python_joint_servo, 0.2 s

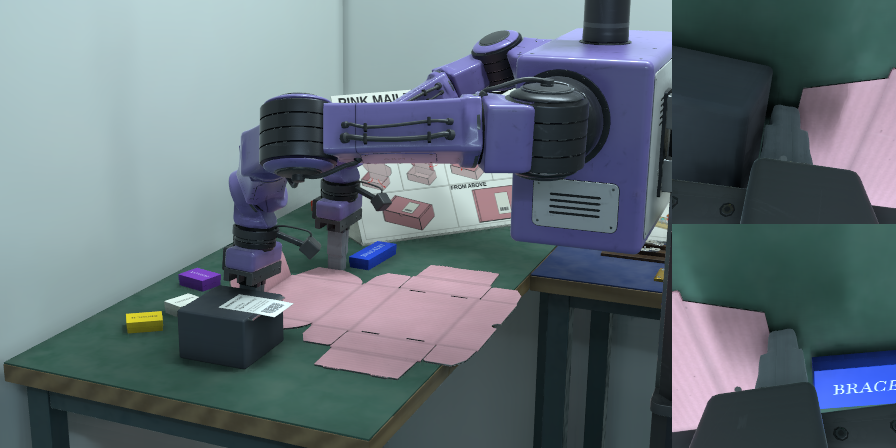R joints 90 41 66 91 -72 -76 74, 535 -198 13, 6 -1 -100, -2 -100 1, 0. L joints 91 26 64 85 -69 -80 83, 539 125 13, 6 9 -99, -1 -100 -9, 0. Torso joints 803. Base. Camera -235 1535 632, 39 -88 -28, -91 -40 -1
right.servo_j([1.566, 0.712, 1.160, 1.591, -1.263, -1.329, 1.295])
right.gripper.move(0.000)
left.servo_j([1.595, 0.448, 1.115, 1.483, -1.213, -1.393, 1.442])
left.gripper.move(0.000)
torso.move(0.803)
base.move(0.000, 0.000, 0.000)

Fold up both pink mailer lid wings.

right.servo_j([1.570, 0.713, 1.162, 1.592, -1.257, -1.329, 1.293])
left.servo_j([1.597, 0.447, 1.117, 1.486, -1.208, -1.390, 1.444])
